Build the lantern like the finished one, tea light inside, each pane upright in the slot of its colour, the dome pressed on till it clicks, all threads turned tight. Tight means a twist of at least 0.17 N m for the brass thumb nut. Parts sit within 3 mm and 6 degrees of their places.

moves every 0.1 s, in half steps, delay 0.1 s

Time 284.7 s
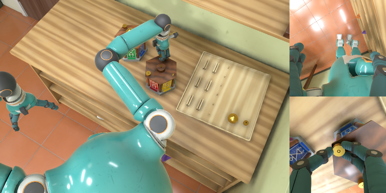C563 R514777450499600500528500404013t500484645i512515646m488515646e458716400 L396719344500600499588501547126t500575645i512426647m488426647e337686305

R502500499500606500500
R501500497498606501500
R501500497498602501500
R501500497500590500500e500500500
R501500497500576500500
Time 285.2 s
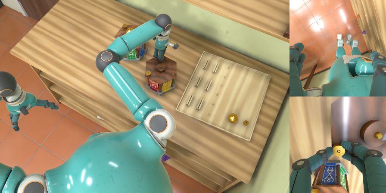C563 R514777449500600501434500425013t500484645i512514646m488515646e458718400 L396719344500600499588501547126t500575645i512426647m488426647e337686305

R501500497500560500500
R499500498500546500500
R499500498500536500500
R499500498498530501500
R499500498498526501500
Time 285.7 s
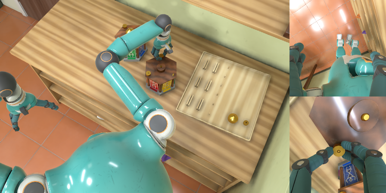C563 R514777449499600500410500456013t500484645i512514646m488515646e458718400 L396719344500600499588501547126t500575645i512426647m488426647e337686305

R499502498499524498500
R499502498499526498500
R499500498500526500500
R499500498500526500500
R499502498500524500500
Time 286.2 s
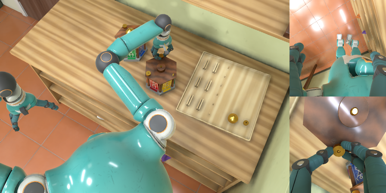C563 R514777449500600500402500478013t500484644i512514646m488515646e457719400 L396719344500600499588501547126t500575645i512426647m488426647e337686305

R499502498500524500500
R499500498500526500500
R499500498498526501500
R500500500498526501500
R500500500500526500500
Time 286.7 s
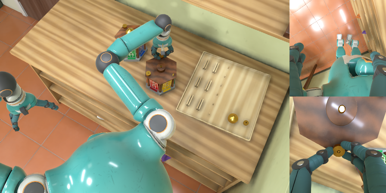C563 R514777449500600500400500502013t500484644i512514646m488515646e458720400 L396719344500600499588501547126t500575645i512426647m488426647e337686305

R499500498502526499500
R499500498500526500500
R500500500500526500500
R500500500500526500500
R500500500500526500500
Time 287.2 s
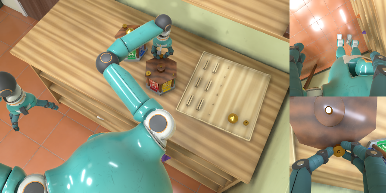C563 R514777449500600500403500524013t500484644i512514646m488515646e457720400 L396719344500600499588501547126t500575645i512426647m488426647e337686305

R500500500500526500500i500488495m500485494
R500500500500526500500
R500500500500526500500
R500500500500526500500
R500500500500526500500
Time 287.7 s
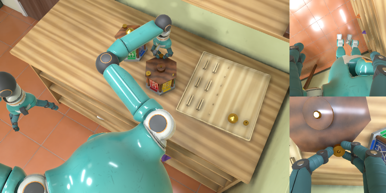C563 R514777449500600500412500547013t500484644i512514646m488515646e457721400 L396719344500600499588501547126t500575645i512426647m488426647e337686305

R500500500500526500500
R500500500500526500500
R500500500498526501500
R500500500498520501500
R500500500500512500500
